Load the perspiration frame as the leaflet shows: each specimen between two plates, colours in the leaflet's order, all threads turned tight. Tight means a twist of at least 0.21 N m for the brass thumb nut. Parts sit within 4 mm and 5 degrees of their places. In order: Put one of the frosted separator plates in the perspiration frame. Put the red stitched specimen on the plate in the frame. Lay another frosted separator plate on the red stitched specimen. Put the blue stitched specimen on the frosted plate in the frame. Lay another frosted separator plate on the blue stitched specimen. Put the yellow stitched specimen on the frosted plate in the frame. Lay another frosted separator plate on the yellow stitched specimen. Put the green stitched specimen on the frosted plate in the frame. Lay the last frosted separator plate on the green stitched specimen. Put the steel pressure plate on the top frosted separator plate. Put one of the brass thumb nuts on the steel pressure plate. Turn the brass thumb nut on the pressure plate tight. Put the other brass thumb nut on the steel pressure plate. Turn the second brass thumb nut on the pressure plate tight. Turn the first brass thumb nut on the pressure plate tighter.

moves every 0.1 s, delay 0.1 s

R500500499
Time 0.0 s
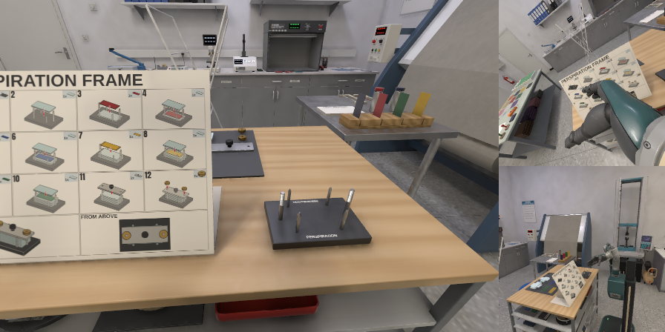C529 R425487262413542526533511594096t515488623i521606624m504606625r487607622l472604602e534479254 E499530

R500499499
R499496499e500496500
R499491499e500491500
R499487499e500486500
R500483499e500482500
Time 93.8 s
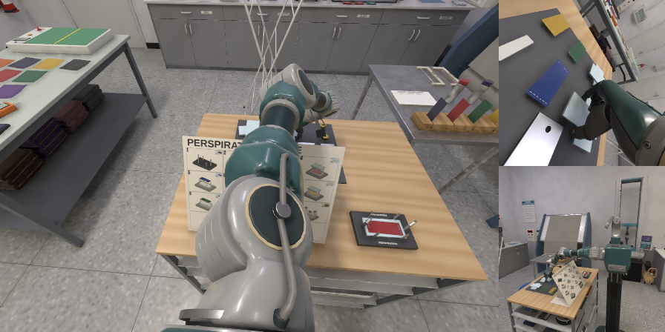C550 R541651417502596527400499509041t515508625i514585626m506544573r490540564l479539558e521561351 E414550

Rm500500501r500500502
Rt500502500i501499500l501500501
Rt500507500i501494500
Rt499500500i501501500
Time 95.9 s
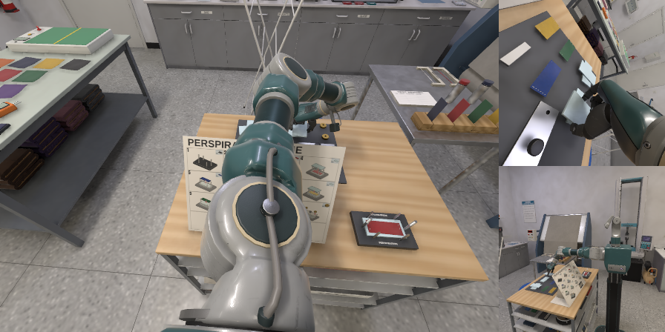C550 R556637412505594533403497525034t515514624i515581625m506545562r490542556l478542551e518556352 E414550

R546489477506516501500
R544488475505516501500
R542488472505517501500
R540488469505517500500
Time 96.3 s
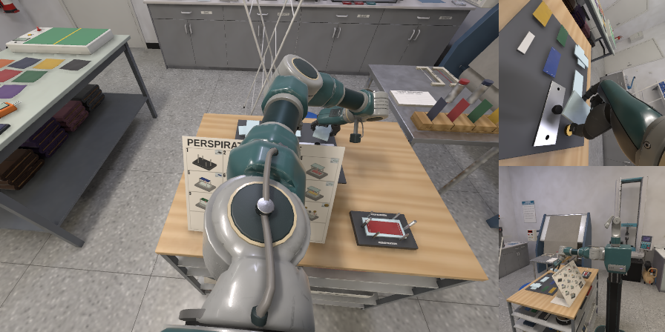C550 R573633403511592537410493543034t515514624i515581625m506545562r489543556l478542551e522556351 E414550

R536488465504517500500
R532487462504517500500
R527488459503518499500
R523488456502518499500
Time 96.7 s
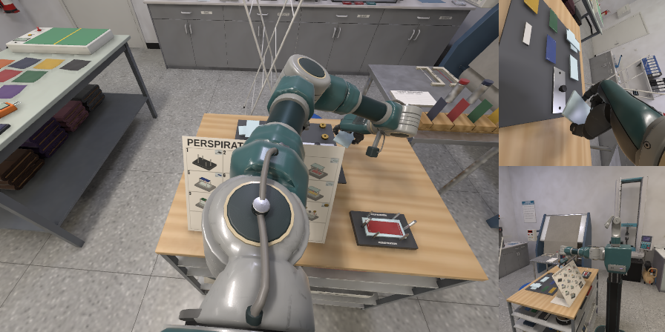C550 R590628387522590538426489567034t515514624i515581625m506545562r489543556l478542551e526556350 E414550

R518489453501518499500e502495500
R515491451500518500500
R511493450500518501500
R508495449499518501500
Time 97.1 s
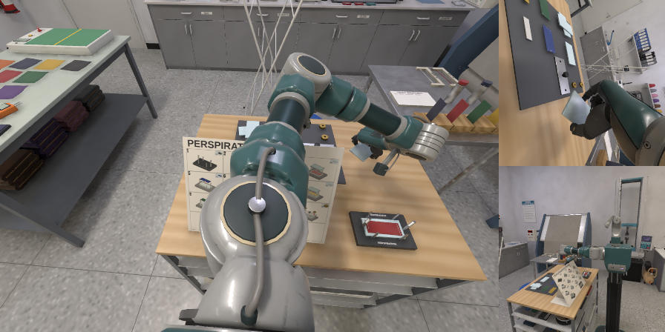C550 R597625367531589532446489584034t515514624i515581625m506545562r489543556l478542551e526555350 E414550

R505496449498518502500
R503498450497517503500
R501501451497517504500t500525495i503474495
R500504452497517504500
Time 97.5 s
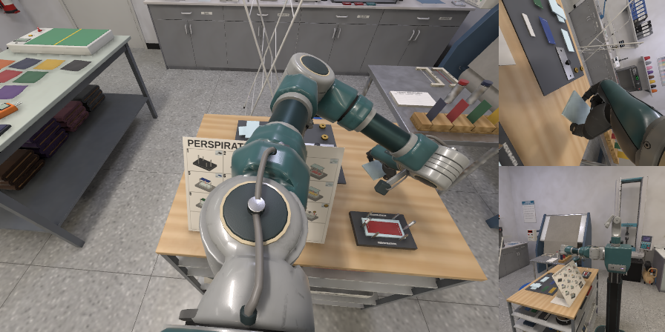C550 R599625345534592521469490595034t515514624i515581625m506545562r489543556l478542551e528555350 E414550

R498506453496517505500
R498507455496517505500
R497508457495517505500
R496509460495515504500
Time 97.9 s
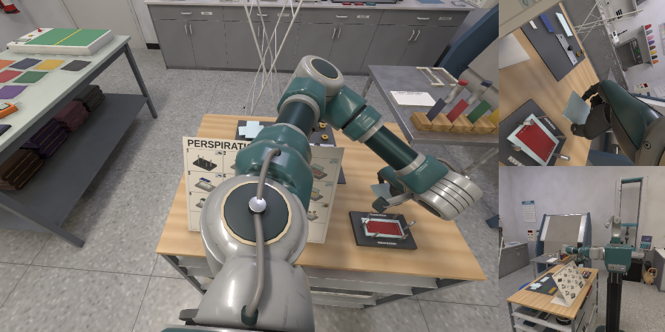C550 R598628326531595507494494600034t513514624i516581626m506545562r489543556l478542551e533556348 E414550

R497510468496512503500
R498509477497509503500e508499497
R498506487498505502500
R498503494t503525495
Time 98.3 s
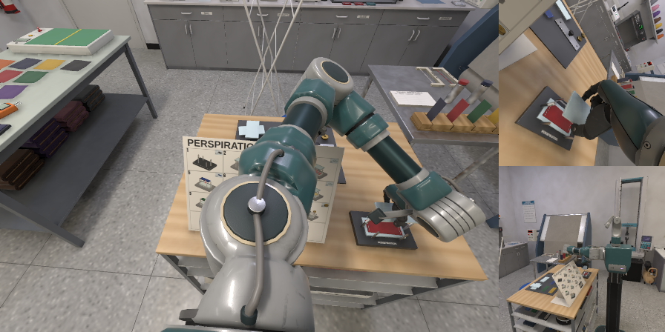C550 R598631316527596499508499600034t513514624i516581626m506545562r489543556l478542551e536555347 E414550

hold
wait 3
R499500499
R500500500
R500500501
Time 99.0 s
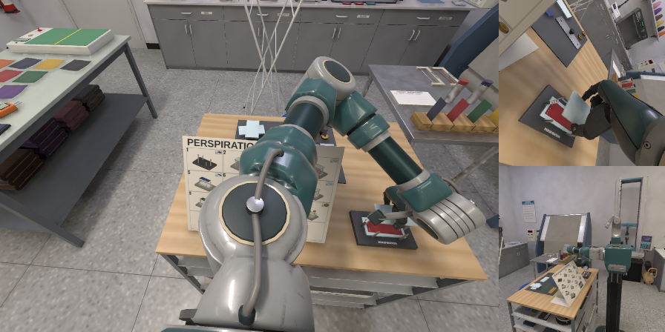C550 R597632316527596499508499600034t514514624i516581626m506545562r489543556l478542551e537555346 E414550

hold
hold
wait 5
Rt504525495i502475495
R499499498500501501500
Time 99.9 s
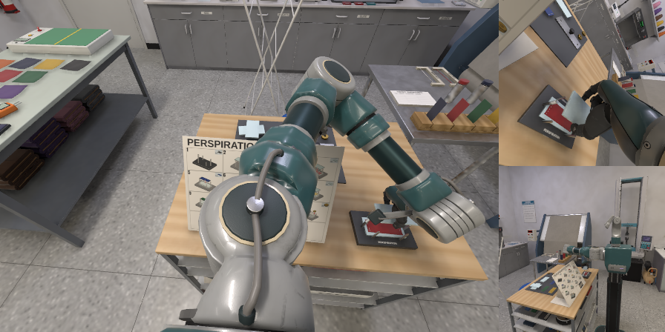C550 R598632316527596499508499600034t514514624i516581626m506545562r489543556l478542551e537555346 E414550

R499500498501501504500
R499500498501501507500
R500500498501501509500
R500500498501500509500
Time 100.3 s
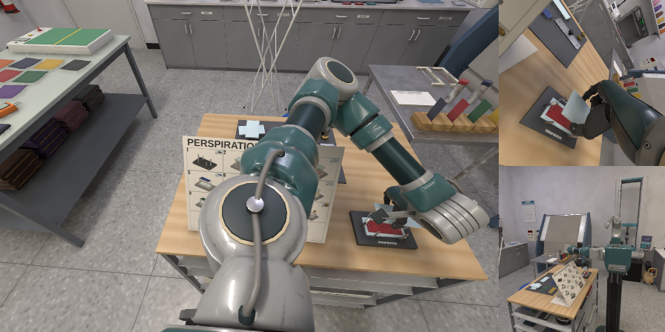C550 R597632316520598499509499600034t517514624i515581625m506545562r489543556l478542551e539555345 E414550

R499500497502500508500t500525495
R499502497501501507500
R499506498501501505500
R499510499
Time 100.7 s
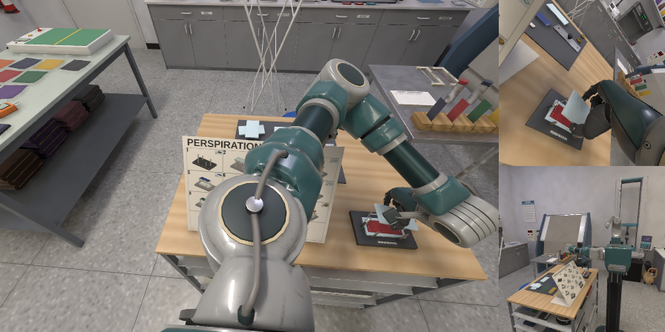C550 R597633315509600501510498599034t516514624i515581625m506545562r489543556l478542551e543555343 E414550

R498513499
R498514500
R499513499
R500512499
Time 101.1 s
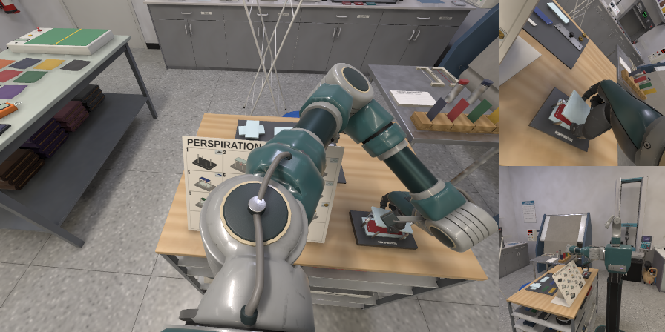C550 R597638315508600501510498599034t515514624i515581625m506545562r489543556l478542551e544557342 E414550

R500510499
R500509499
R500510499
R499511499
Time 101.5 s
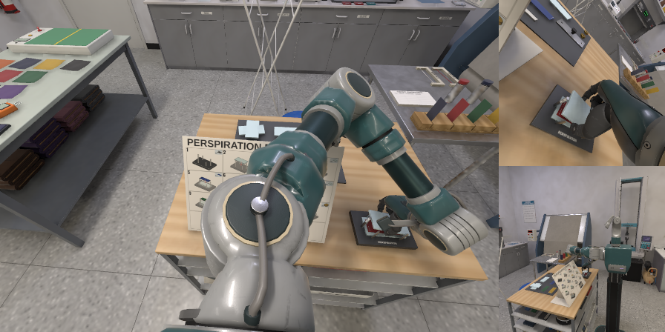C550 R597643315508600501510498599034t515514624i515581625m506545562r489543556l478542551e546558341 E414550

R499512499
R499512499
R499512499
R499510499t501514498i501486498
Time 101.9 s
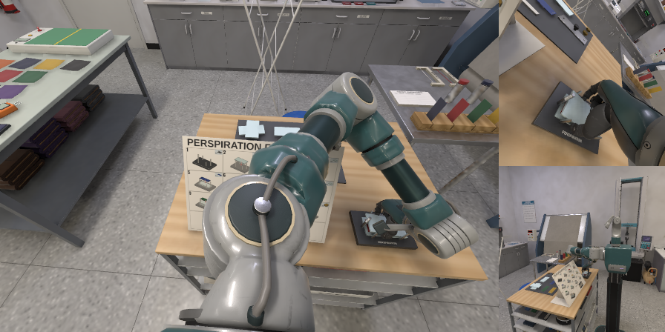C550 R597649315508600501510498599034t515514624i515581626m506545562r489543556l478542551e547561340 E414550

Rt500501500i500499500
Rt500499500i500501500
Rt500498500i500501500
Rt500498500i500501500
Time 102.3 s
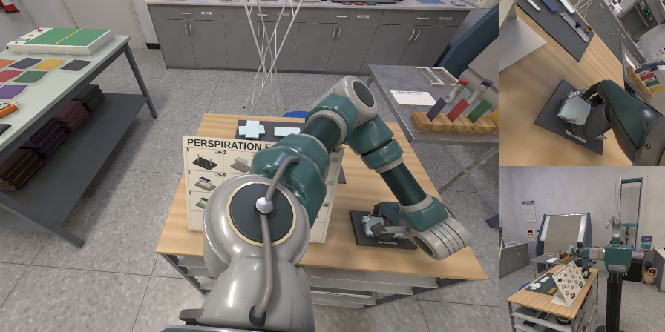C550 R597650315508600501510498599037t515513624i515584625m506545562r489543556l478542551e548561340 E414550

Rt500497500i500502500
Rt500493500i500505500m500499504r500499502l500499501
Rt500493500i500504500m500498507r500498506l501498505
Rt500493500i500501500m500498508r500499504l500499504
Rm500500506r501497504l500499502
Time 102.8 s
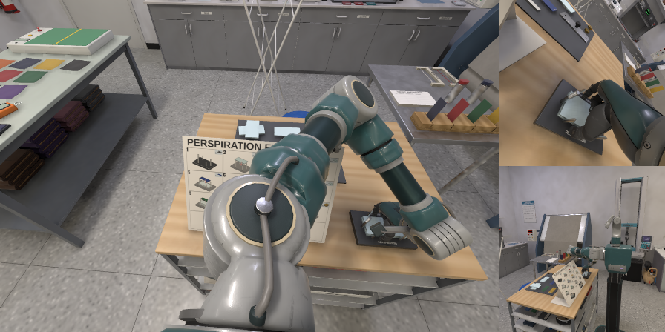C550 R597650315508600501510498599044t515507624i515588625m506543569r490541560l478540555e548561340 E414550

R499495499t501497500m500501505r501498504l501498503
R500484499
R504472499500499501500t500501500r500500502
R510465499500499504500t500503500m500500501r500500502l500500501
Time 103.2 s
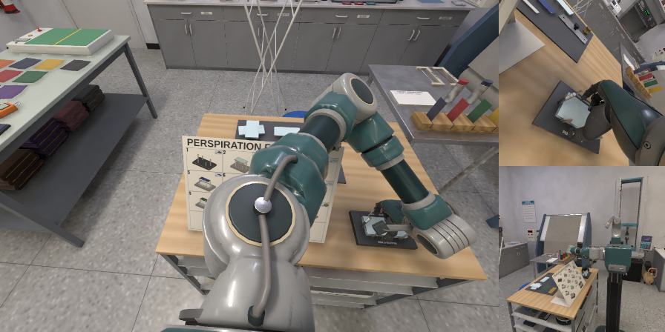C550 R598645315508600501510498599046t515504624i515587625m506544573r491539564l479538558e547559340 E414550

R514466499500499506500l500501501
R515472499500499505500
R511481500500499504500r499501501l500501501
R505490500
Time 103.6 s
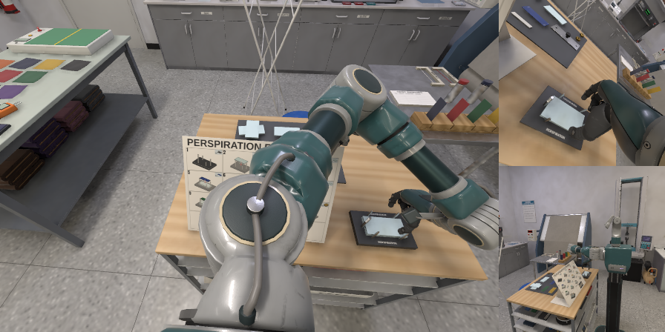C550 R603633316501600501509499600044t515507624i515587625m506544574r490540565l479539559e549555339 E414550

hold
R498499499
hold
R496496502500499498500t500505500i500495500
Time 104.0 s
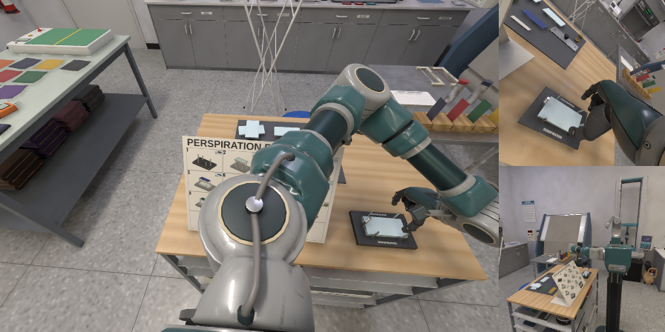C550 R604632316500600501509499600043t515507624i515587625m506544574r490540566l478539559e549555339 E414550

R491490507502498495500
R484483515503496491500i500495500
R477479523504494488500
R472476530505493486500t500512499i500488499m500500498r500500498l500500499
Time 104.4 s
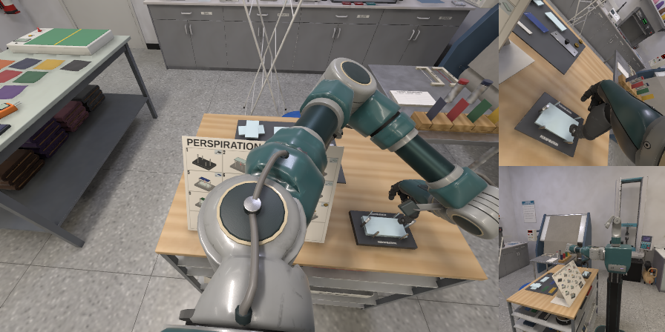C550 R598626322511599505503495600036t515511624i515581626m506544574r490540566l478539559e540553345 E414550

R470475534505492485500t500502500i500499500m500500501r501500500l501500500
R471475537505492487500t500508499i500492499m500500499r500500499l501500499
R474475539505492489500t500495500i500506500m500500501r500500501l500500501
R476475541504492492500i500504500
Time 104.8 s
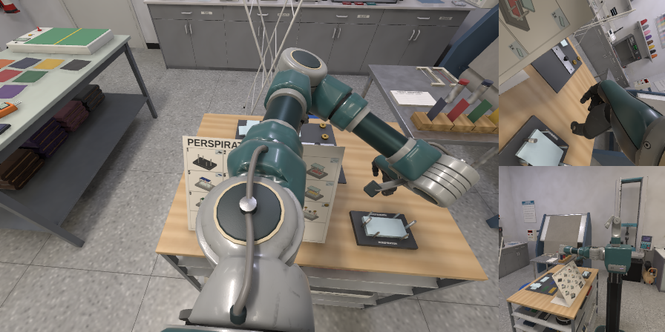C550 R588616338529595514490489599026t515518624i515575625m506544573r490540565l479539559e519553353 E414550

R478475542503492495500
R480477543503493498500
R481479545503494501500
R480482546502495503500
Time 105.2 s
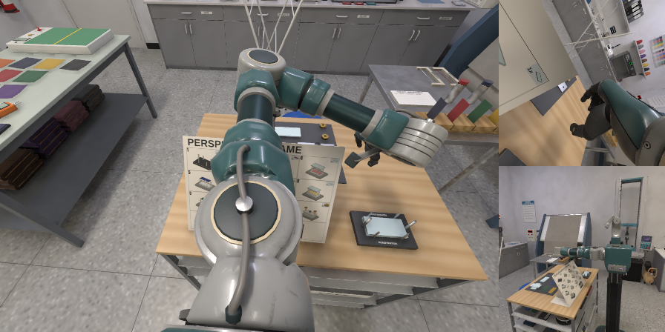C550 R581607354532593520481486597034t515513624i515580625m506544574r490540566l478539560e505553355 E414550

R479485546502496505500
R477491546501497507500e475506498
R474498545500499509500
R470506541499502510500
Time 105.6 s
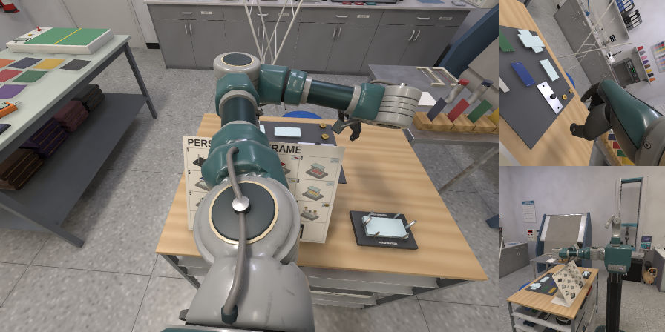C550 R571603376521595522477483596034t515513624i515580625m506544574r490540566l478539560e491556354 E414550

R466515536497505510500
R464523529496507510500
R463529523495509509500
R464534518494510507500
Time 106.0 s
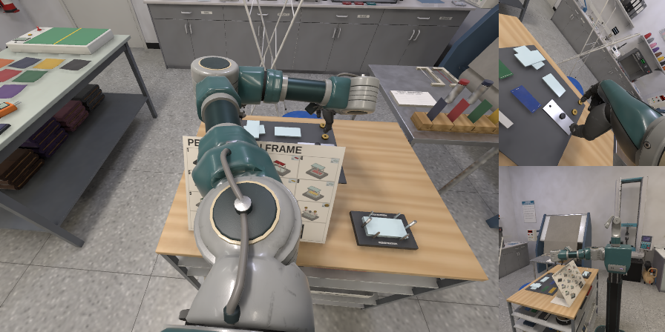C550 R556612389509599515489486598034t515513624i515580625m506544574r490540566l478539560e479556352 E414550

R465537514494510506500
R467539511494510505500e477501492
R471541508494509505500e484503494
R477539505495507503500
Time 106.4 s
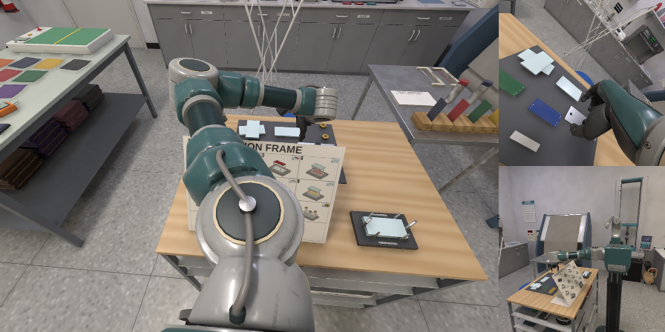C550 R542628394502600504504496600034t515513624i515580625m506544574r490540566l478539560e470556349 E414550

R486532502497505502500
R493522500498503501500
R498512499
R499505499
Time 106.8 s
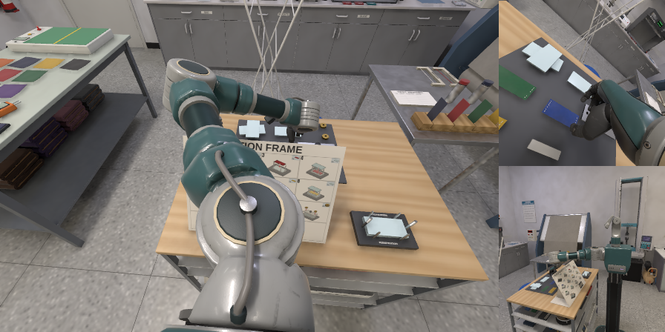C550 R538638395500600501509499600034t515513624i515580625m506544574r490540566l478539560e469556348 E414550

R500501499
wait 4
R501499499
hold
hold
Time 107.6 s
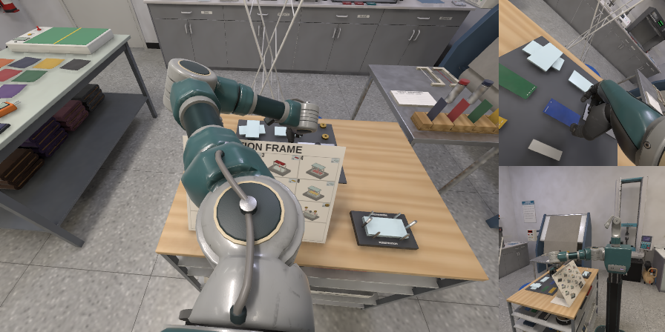C550 R538639395500600501509499600034t515513624i515580625m506544574r490540566l478539560e469556348 E414550

hold
R497512499
R493523499
R493528499
R495525499
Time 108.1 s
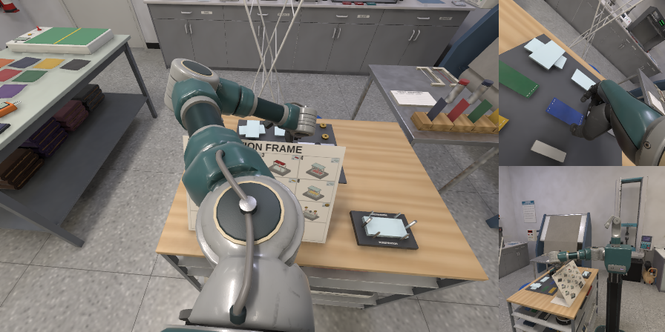C550 R536645395500600501509499600034t515513624i515580625m506544574r490540566l478539560e471557349 E414550

R498520499
R499513499e504505501
R500506499
hold
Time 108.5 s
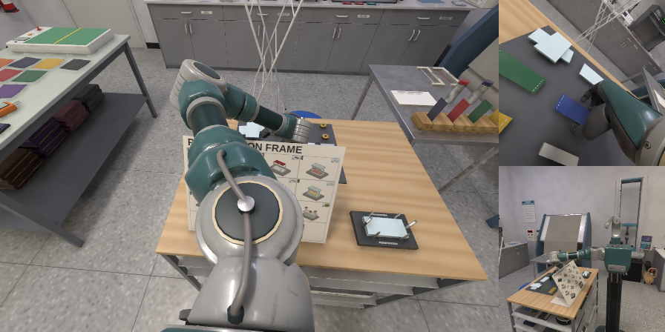C550 R535653395500600501509499600034t515513624i515580625m506544574r490540566l478539560e473559350 E414550

hold
Rt500503500i500497500
Rt500509500i500492500
Rt500502500i500498500
Rt500506500i500495500m500500499r500500499l501500499
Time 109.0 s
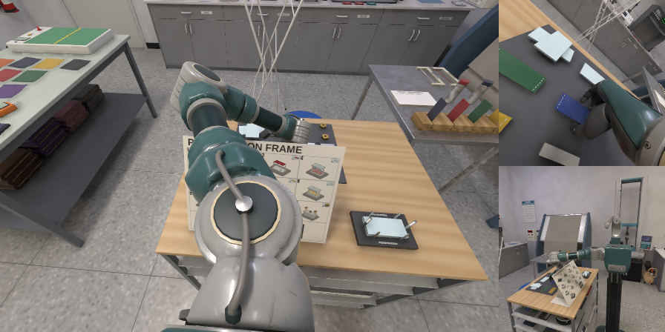C550 R535653395500600501509499600027t515518624i515575625m506544574r490540566l478539560e473559350 E414550

Rt500502500i500497500m500500501r500500501l501500500
Rt500503500i500495500r500500501
Rt500503500i500496500m500500501
Rt500502500i500498500r500500499
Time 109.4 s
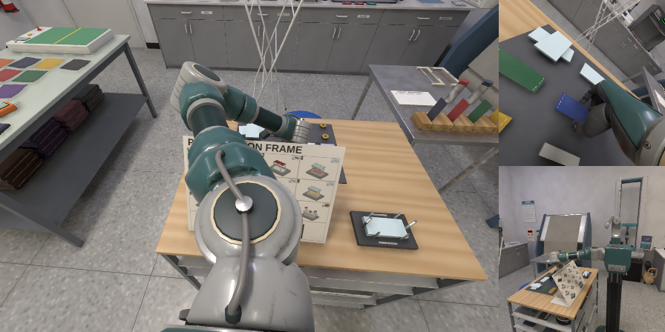C550 R535653395500600501509499600023t515520624i515572626m506544575r490540566l479539560e473559350 E414550

Rt500506499i500494499m500500497r500500497l500500498
Rt501508499i501492499
Rt501509498i501491498m500500497r500500497l501500497
Rt500509499m500500497r500500497
Ri501491498m500500497r500500497l501500498
Rm500500497r500500497l500500498
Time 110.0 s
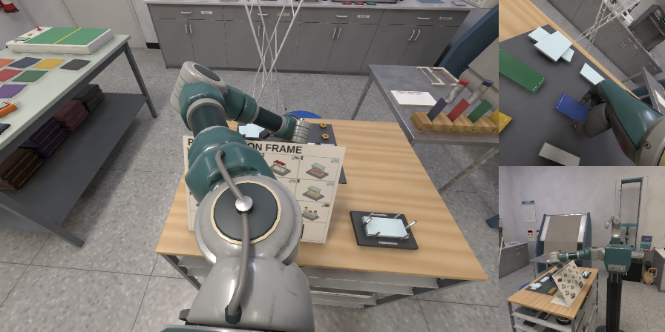C550 R535653395500600501509499600022t515521624i515571625m507544570r490540562l479539556e473559350 E414550

Rm500500497r500500497l500500498
R500498499
R500492499m500500497r500501497l500501498
R500485499
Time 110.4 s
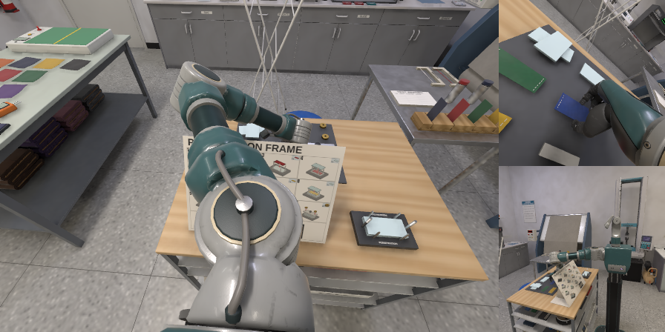C550 R535653395500600501509499600022t515521624i515571625m507544567r490540559l479539554e473559350 E414550

R500474499m500500497l500501498
R500465499
R505457496501500499500m500501498r500501499l500501498
R512453494502500498500
